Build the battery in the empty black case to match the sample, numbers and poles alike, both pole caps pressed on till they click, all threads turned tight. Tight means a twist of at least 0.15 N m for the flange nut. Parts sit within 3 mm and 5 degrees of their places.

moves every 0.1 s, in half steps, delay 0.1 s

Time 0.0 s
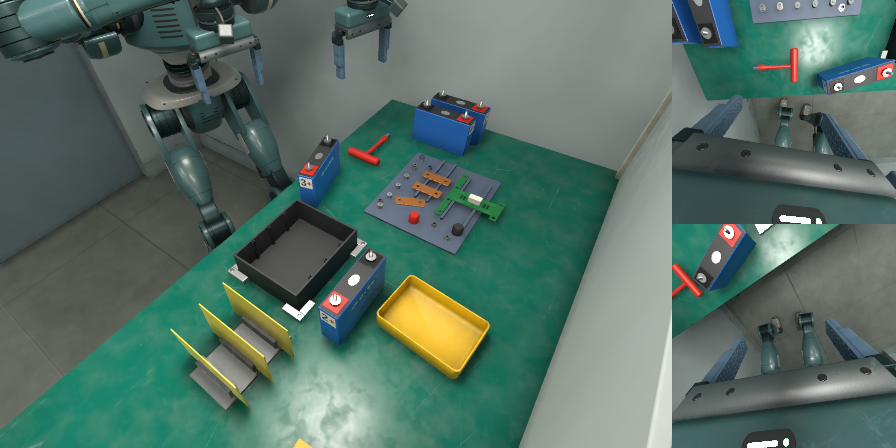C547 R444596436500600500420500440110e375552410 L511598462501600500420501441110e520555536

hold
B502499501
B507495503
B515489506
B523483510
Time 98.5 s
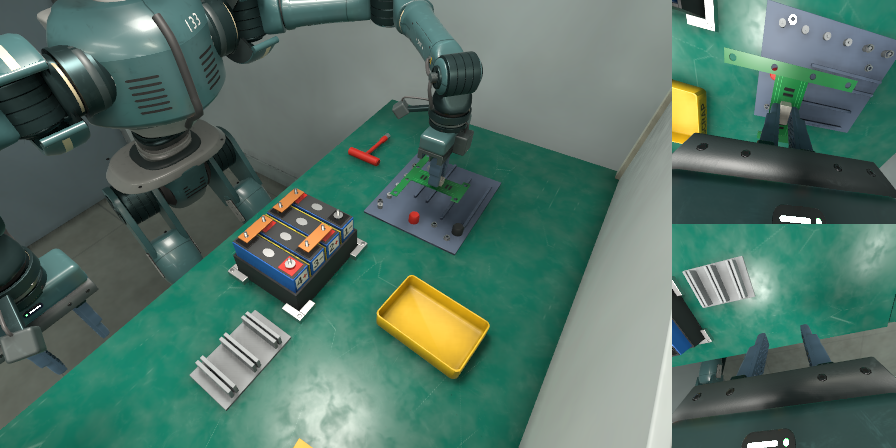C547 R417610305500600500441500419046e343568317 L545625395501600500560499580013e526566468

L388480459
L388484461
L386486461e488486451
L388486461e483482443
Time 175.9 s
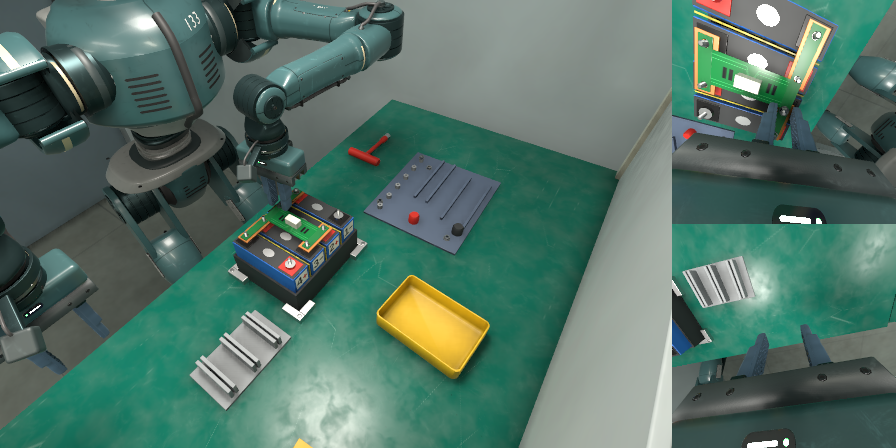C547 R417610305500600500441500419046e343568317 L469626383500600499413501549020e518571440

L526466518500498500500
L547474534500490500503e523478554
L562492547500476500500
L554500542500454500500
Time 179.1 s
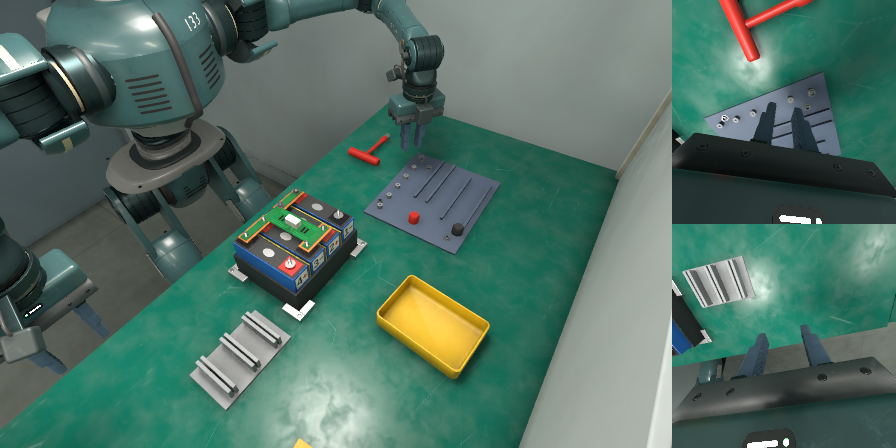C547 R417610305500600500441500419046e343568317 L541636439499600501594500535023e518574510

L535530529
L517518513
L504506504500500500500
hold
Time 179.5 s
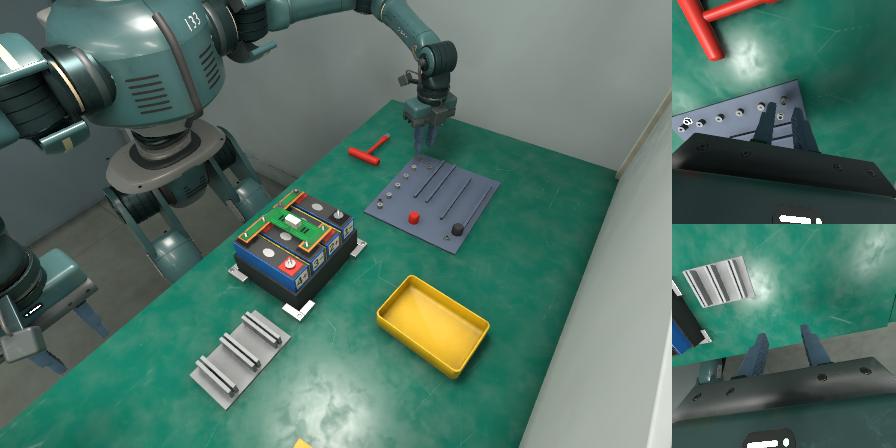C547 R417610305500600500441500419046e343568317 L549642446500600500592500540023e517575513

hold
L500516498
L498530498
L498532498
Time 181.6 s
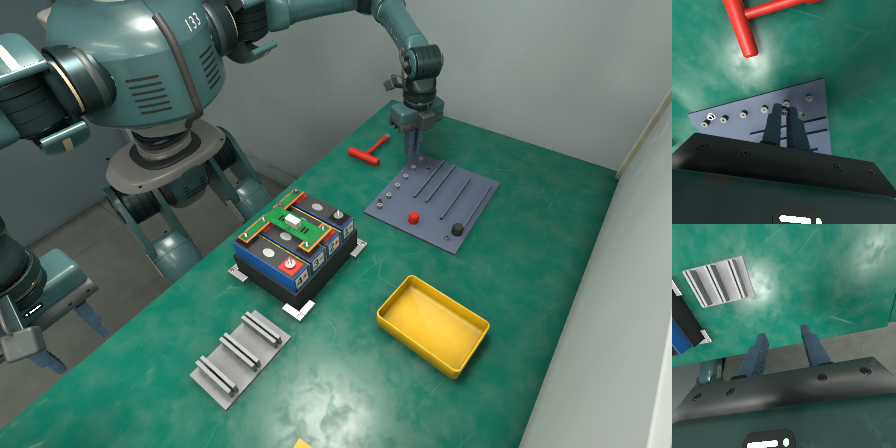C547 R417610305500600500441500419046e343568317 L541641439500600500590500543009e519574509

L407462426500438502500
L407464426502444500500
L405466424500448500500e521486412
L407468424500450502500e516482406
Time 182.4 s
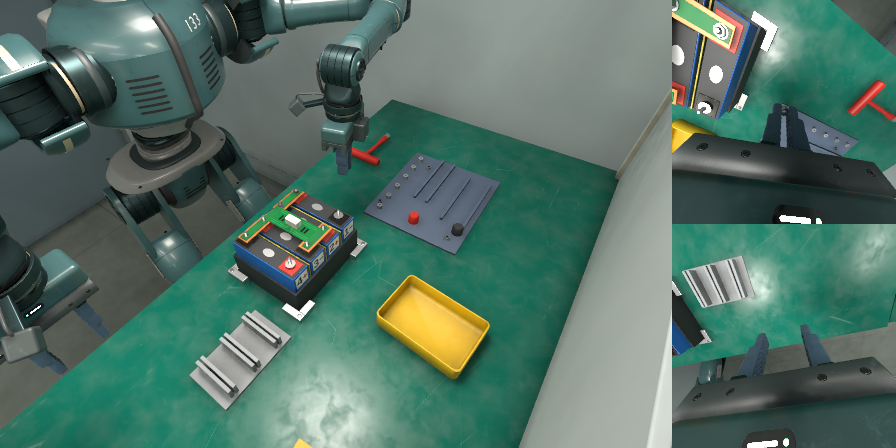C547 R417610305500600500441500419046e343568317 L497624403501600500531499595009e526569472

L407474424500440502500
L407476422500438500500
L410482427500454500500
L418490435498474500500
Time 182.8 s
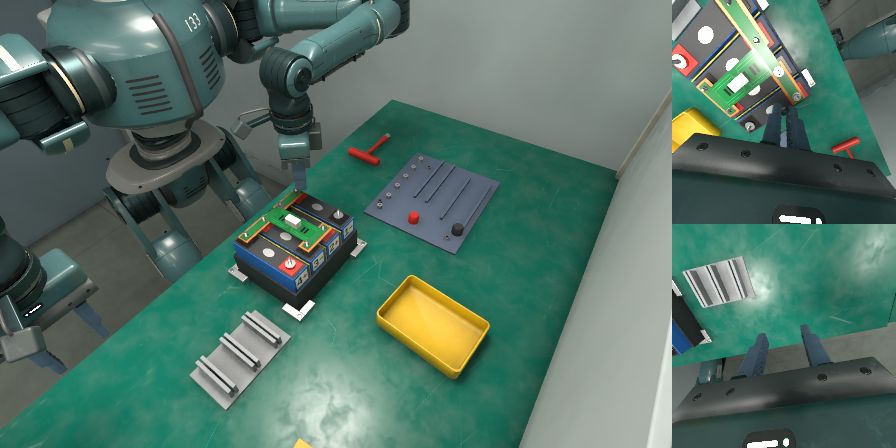C547 R417610305500600500441500419046e343568317 L477618386500600501488499599009e521565446

L439502449498488500500
L461512467
L481512486
L496504496
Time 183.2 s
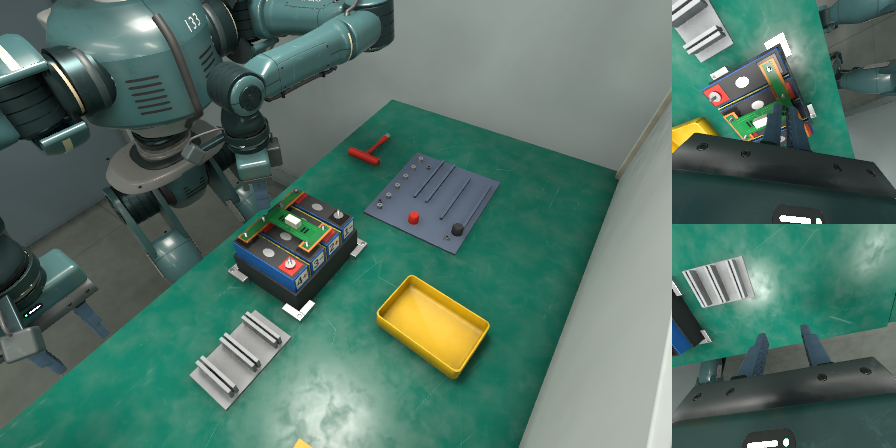C547 R417610305500600500441500419046e343568317 L463617375500600500475500597009e512564431

hold
hold
L500512500
L500524500
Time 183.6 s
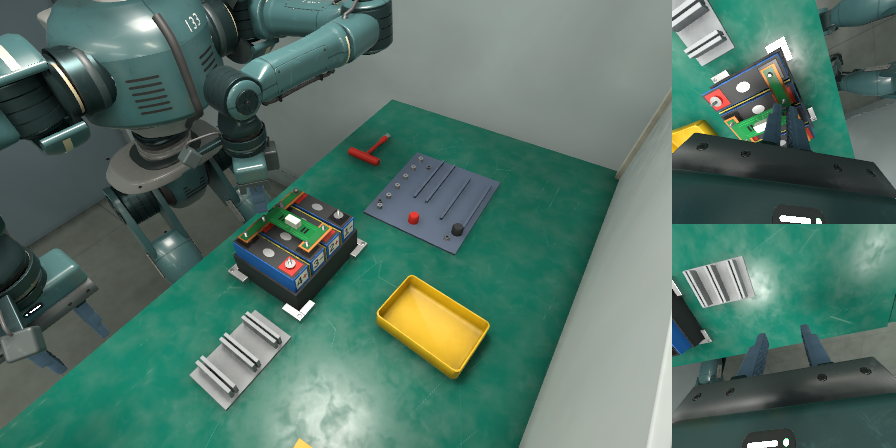C547 R417610305500600500441500419046e343568317 L462618374500600500475500597009e512564430

L500526500500500502500
L500524502
L500518502
L500514500
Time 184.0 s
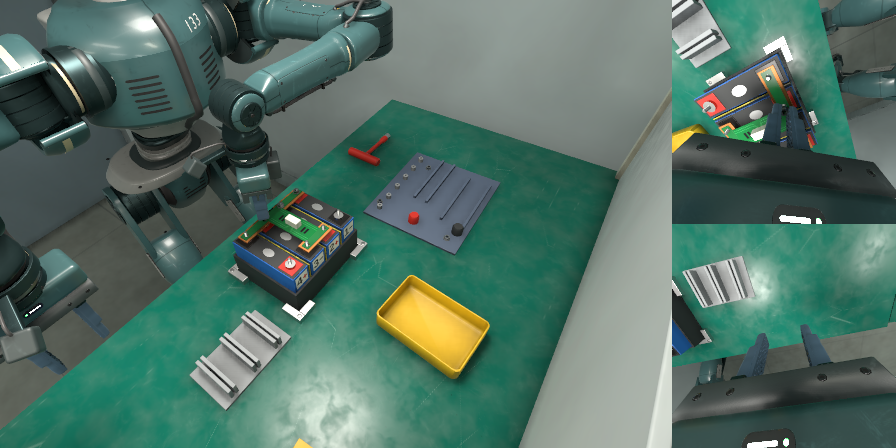C547 R417610305500600500441500419046e343568317 L462624374499600500475500597009e512567430

L500510500
hold
hold
L502502500500548500500
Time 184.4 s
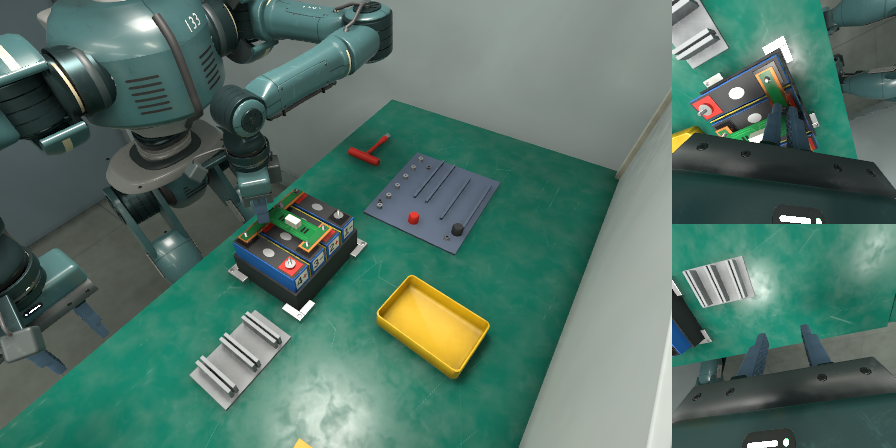C547 R417610305500600500441500419046e343568317 L462625374499600500475500597009e512568430

L502502500500594500500
L502502500500608500500
L502502500498612500500
L502502500498612500500
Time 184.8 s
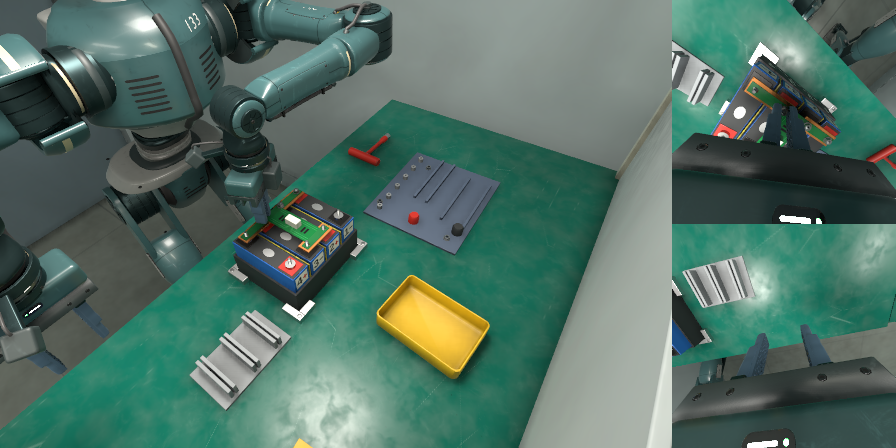C547 R417610305500600500441500419046e343568317 L462625374500600500530500595009e512569430

L502502500500612500500
L502502500500612500500
L502502500498612500500
L502502500498612500500
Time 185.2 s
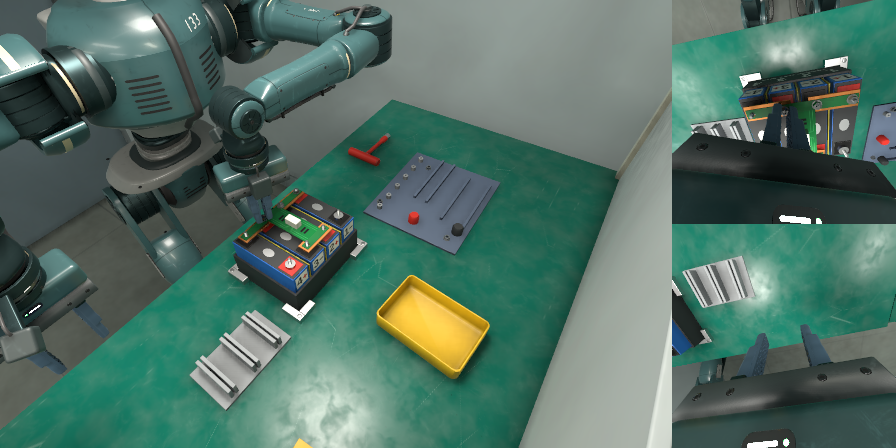C547 R417610305500600500441500419046e343568317 L462625374500600501591500541009e512570430

L502502500500612500500
L502502500500614500500e500498500
L502502500500610500500
L502502500498612500500
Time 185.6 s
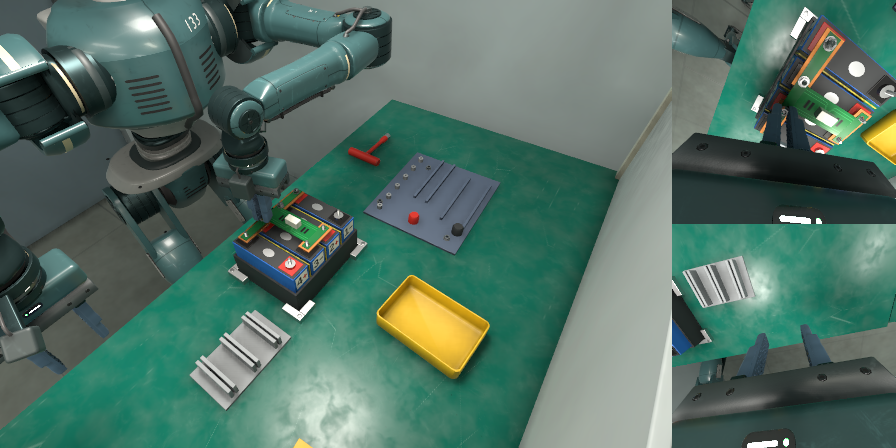C547 R417610305500600500441500419046e343568317 L462625374501600500591500458009e512570430

L502502500498612500500
L502502500500612500500
L500502500500612500500
L500502500500612502500
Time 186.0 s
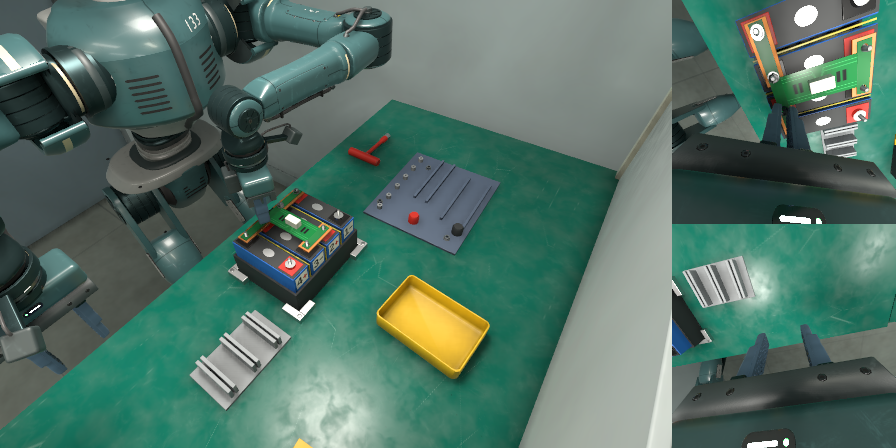C547 R417610305500600500441500419046e343568317 L461625374501600500528499404009e512570430

L502502500500612502500
L502500500500612500500
L502500500498612500500
L500500500498610500500
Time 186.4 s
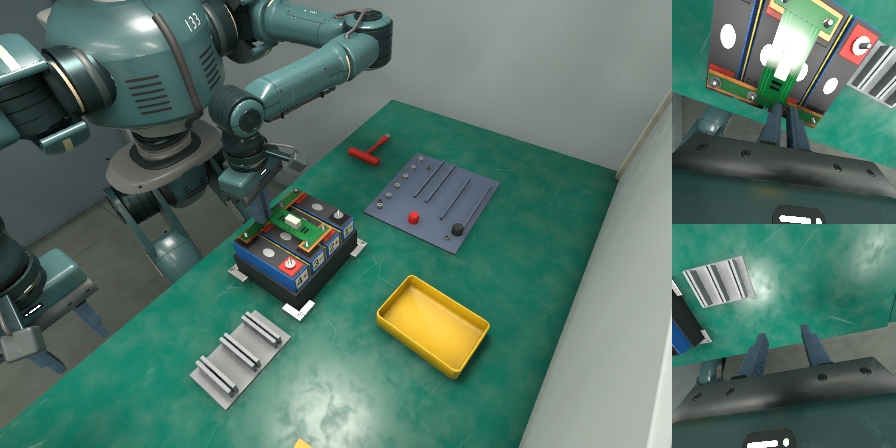C547 R417610305500600500441500419046e343568317 L462625374501600500446500416009e512571430

L500500500500610500500
L500500500500612500500
L500500500498610502500
L500500500498608502500
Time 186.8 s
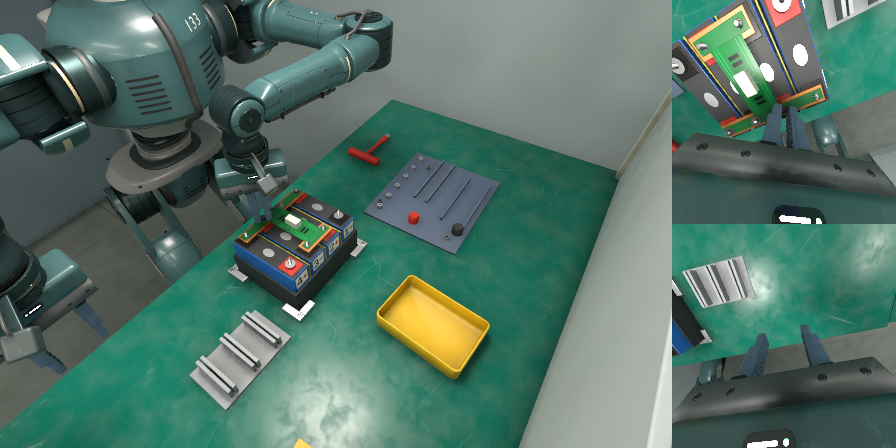C547 R417610305500600500441500419046e343568317 L462625374500600500401500485009e512572430

L500500500500604500500
L500500500500564500500
L500500500500522500500
hold
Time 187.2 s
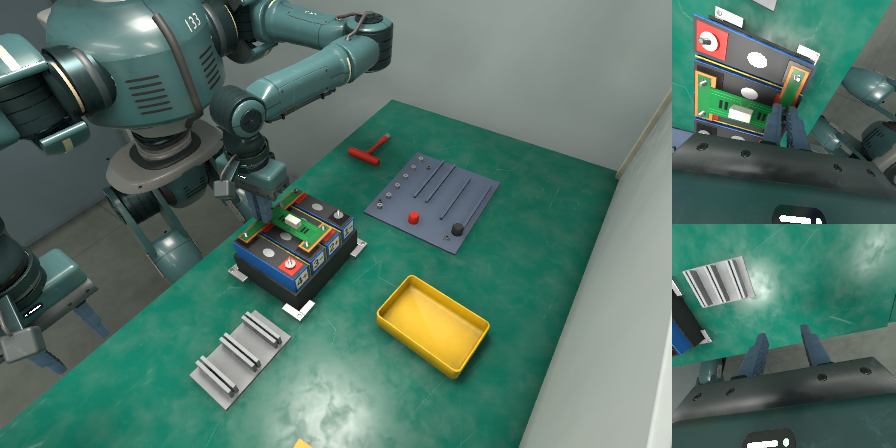C547 R417610305500600500441500419046e343568317 L462625374500600500414500551009e512572430

hold
L500500500500500500510
L500500500500500500507
hold
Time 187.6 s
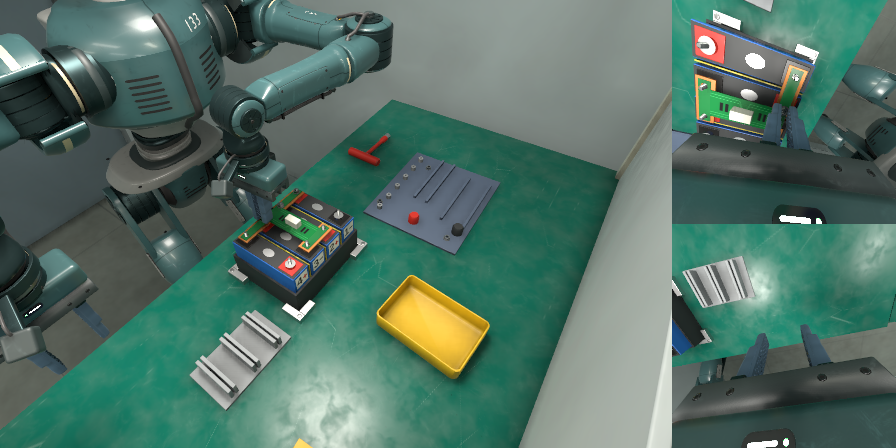C547 R417610305500600500441500419046e343568317 L462625374500600500415500552013e512572430

hold
L500500500500492500500
L500500500500452500500
L500500500500408500500e500494500
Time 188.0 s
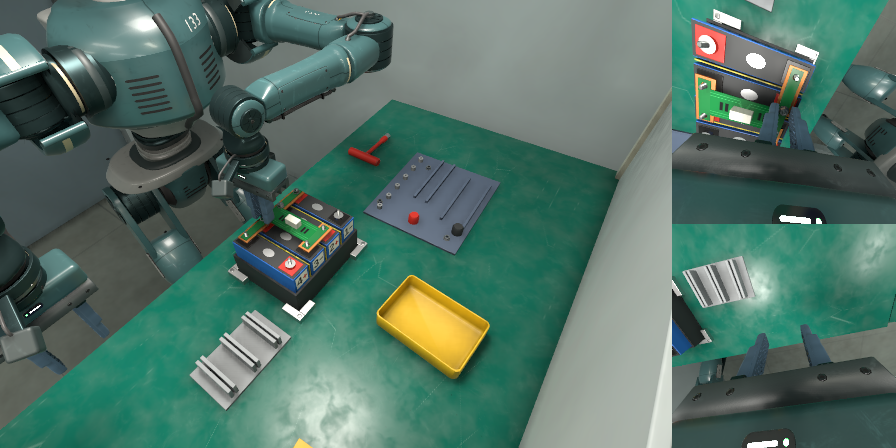C547 R417610305500600500441500419046e343568317 L462625374500600500414500550016e512572430

L500498500500388500500
L500498500500386500500
L500500500502388500500
L502500500502386500500
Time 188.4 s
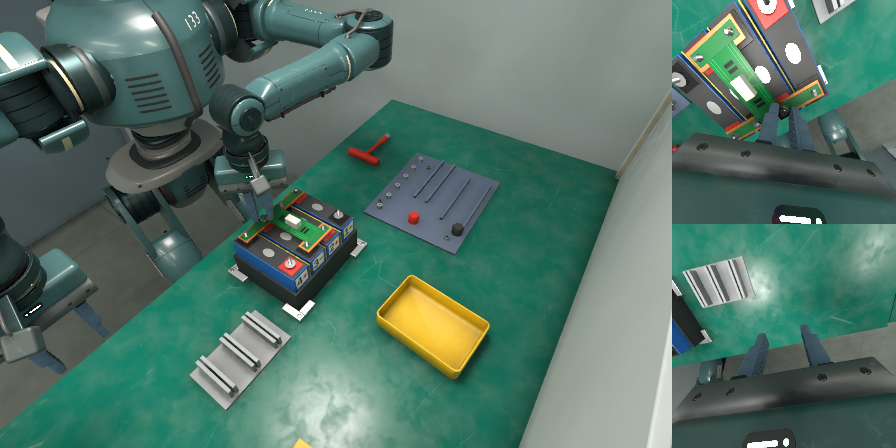C547 R417610305500600500441500419046e343568317 L462625374500600499401500486016e512571430

L500500500500386500500
L500500500500384500500
L500500500502384500500
L500500500502386500500e500492500
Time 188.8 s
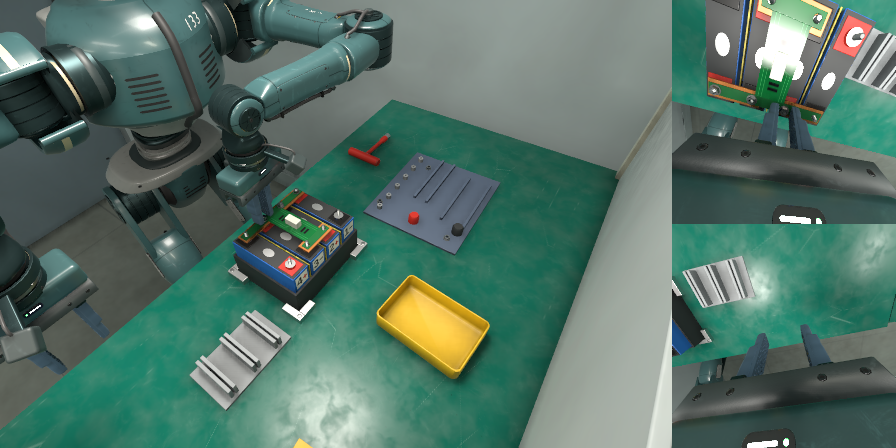C547 R417610305500600500441500419046e343568317 L462625374501600499456500410016e512571430

L500500500500388500500
L500500500500386500500
L500500500500386500500
L500500500502386500500
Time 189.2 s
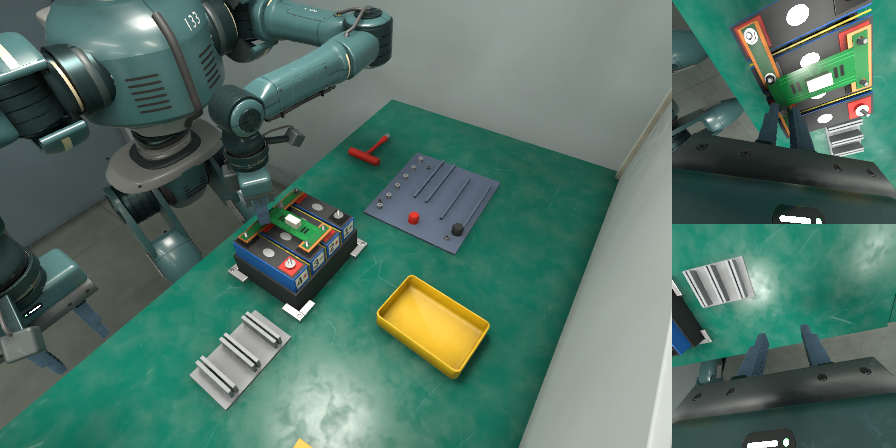C547 R417610305500600500441500419046e343568317 L462625374500600500541500409016e512570430

L500500500502386500500
L500500500502386498500
L500500500500386498500
L500500500500386500500
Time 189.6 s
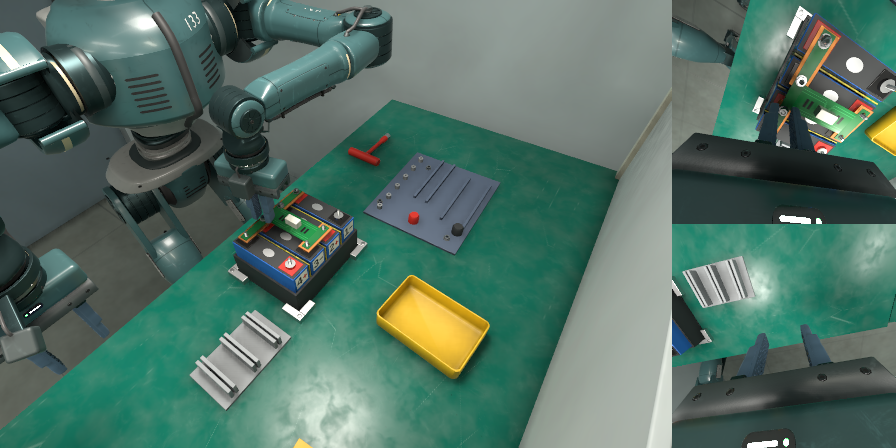C547 R417610305500600500441500419046e343568317 L462625374501600501596500473016e512570430

L500500500500386500500e502490504
L500500500502386500500
L500498500502384500500
L500498500502386500500
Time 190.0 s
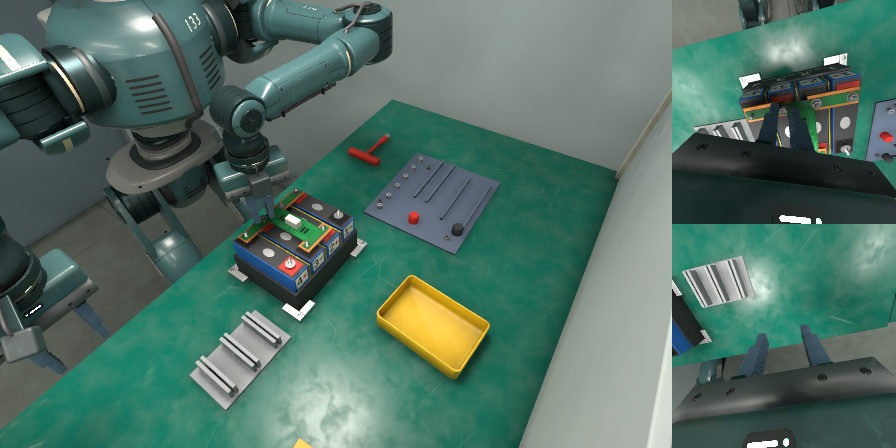C547 R417610305500600500441500419046e343568317 L462625374500600501583500556016e512568430

L500500500502388500500
L500502500500394500500
L500500500500434498500
L500500500500478500484
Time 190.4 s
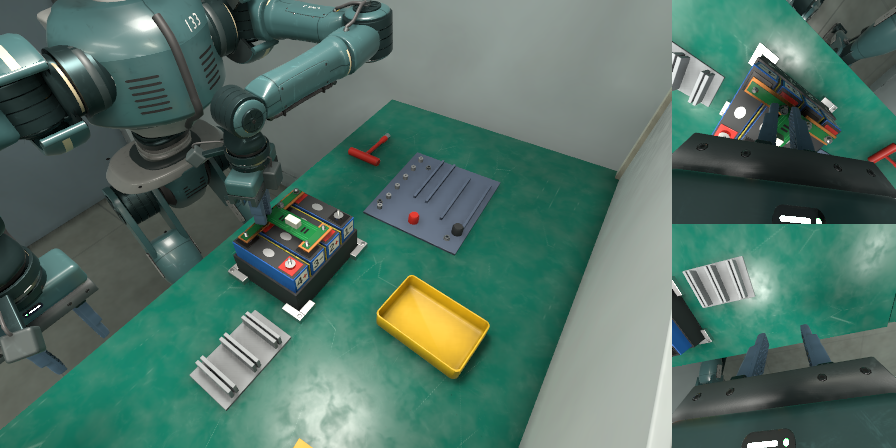C547 R417610305500600500441500419046e343568317 L462625374499600500512500599016e512567430

hold
hold
hold
L500500500500508500500
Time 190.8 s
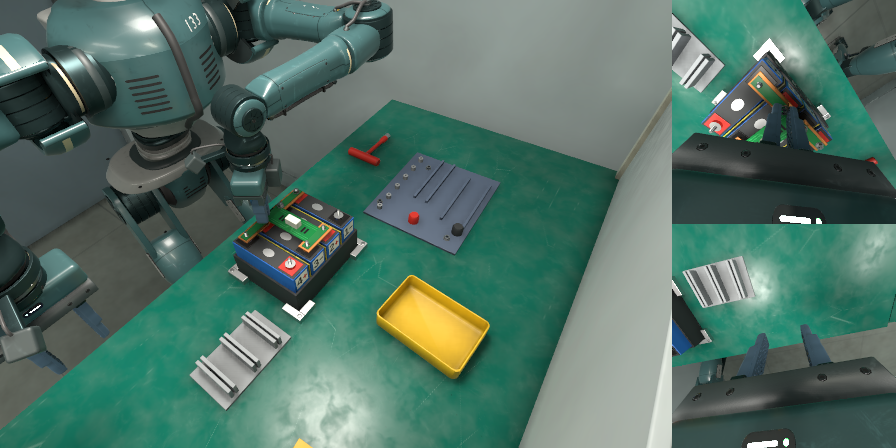C547 R417610305500600500441500419046e343568317 L462625374499600500502500600009e512567430

L500500500500548500500
L500500500500592500500
L500500500500610500500
L500500500498612500500
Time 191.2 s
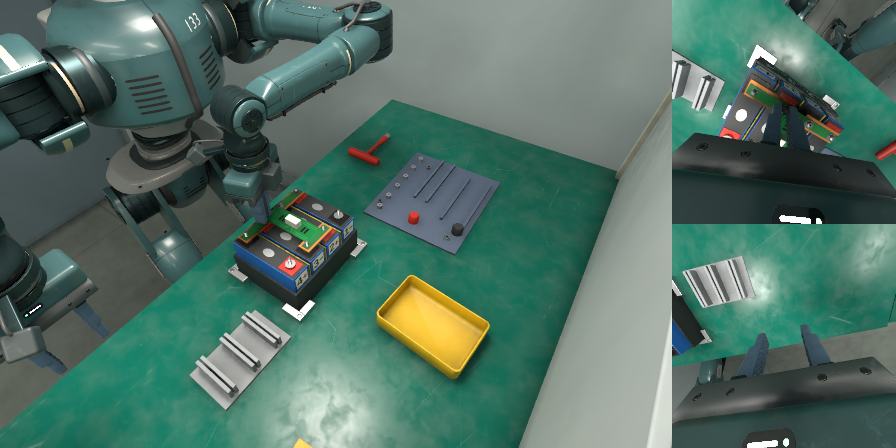C547 R417610305500600500441500419046e343568317 L462625374499600500528500596009e512568430

L500500500498614500500
L500500502500614500500
L500500502500614500500
L500500502498614500500
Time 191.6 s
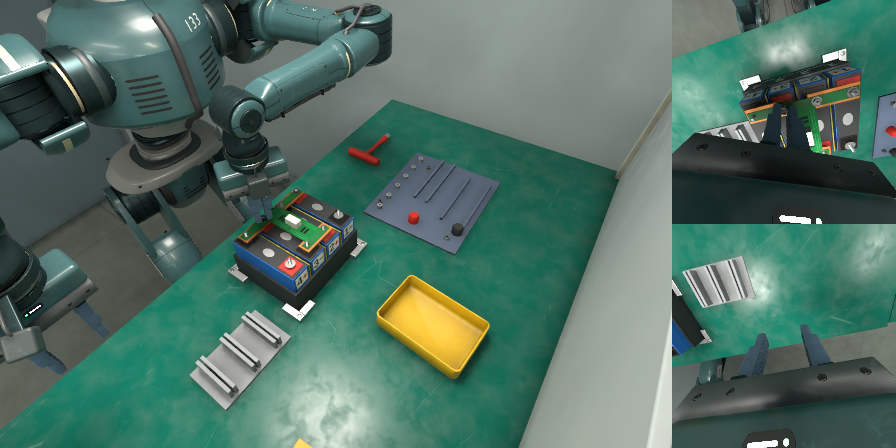C547 R417610305500600500441500419046e343568317 L462625374500600501595500530009e512569430

L500500502498614500500
L502500500500614500500
L502500500500614500500
L502500500500614502500
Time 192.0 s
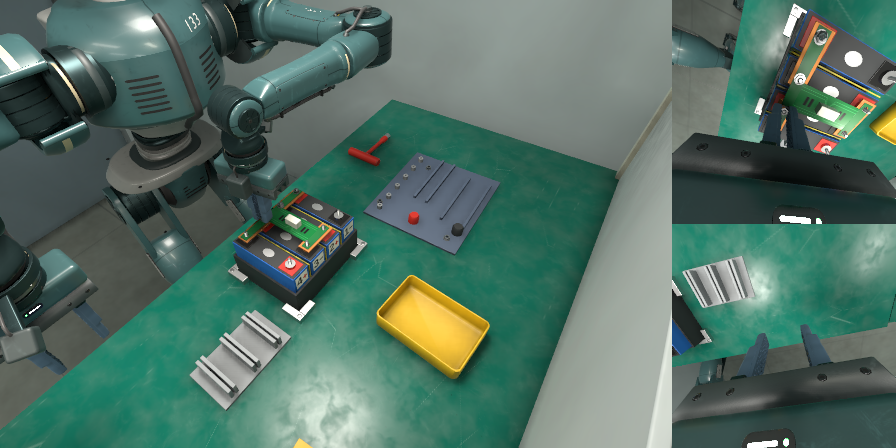C547 R417610305500600500441500419046e343568317 L462625374501600500584499446009e512570429

L502500500500612502500
L502500500498614500500
L502500500498614500500
L502500500500614500500
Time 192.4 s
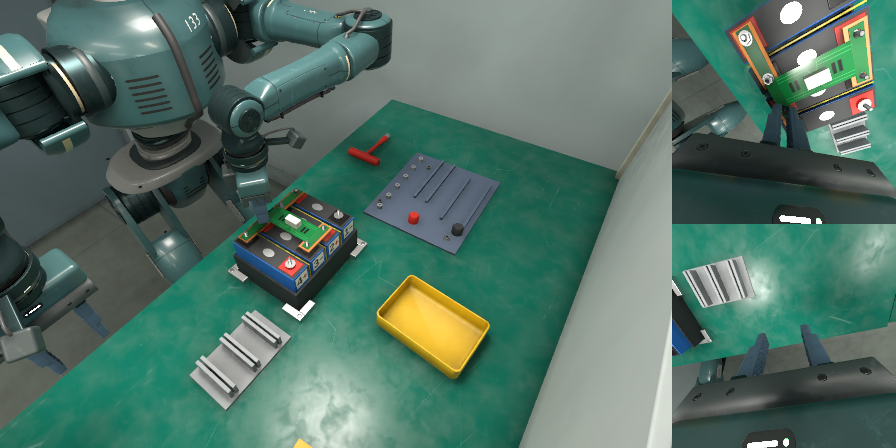C547 R417610305500600500441500419046e343568317 L461625374500600500524500403009e512571430

L502500500500612500500
L502500500498612500500
L502500498498616500500e500496500
L502500498500614500500
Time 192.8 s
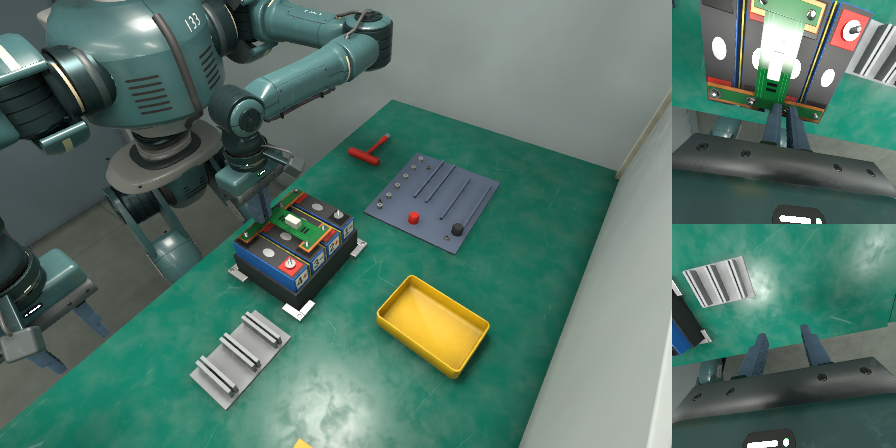C547 R417610305500600500441500419046e343568317 L461625374500600500441500419009e512572430

L502500498498614500500
L502500498498614500500
L500500498498614500500
L500500498500604500500
